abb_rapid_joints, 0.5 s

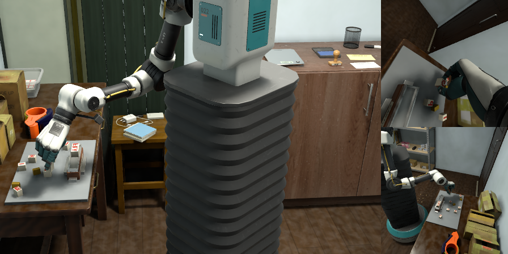R joints -9 24 105 27 -53 -38, 420 -343 843, 21 -29 -94, 81 58 0, 10, tips 15 29 124, 16 63 125, 6 45 63, -10 41 57, -22 42 51. Torso joints 449. Base. Camera 1103 974 1712, -62 -63 -46, -72 70 1
MoveAbsJ [-8.8,23.9,104.8,27.3,-53.1,-37.7], vmax, fine, tool0;
g_MoveTo 9.5;
Set_thumb [15.1,29.2,124.1];
Set_index [16.0,62.8,125.3];
Set_middle [6.4,44.8,63.0];
Set_ring [-10.2,41.4,56.5];
Set_little [-21.6,41.5,51.3];
Set_torso [449.5];
Set_base [0.0,0.0,0.0];

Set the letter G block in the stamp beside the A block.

MoveAbsJ [-12.8,46.4,103.9,75.3,-56.6,-80.9], vmax, fine, tool0;
g_MoveTo 0.0;
Set_thumb [16.1,36.1,122.1];
Set_index [16.2,55.0,123.4];
Set_middle [6.3,44.6,63.5];
Set_ring [-10.5,42.7,56.0];
Set_little [-21.4,41.8,50.7];
Set_base [0.0,0.3,0.0];
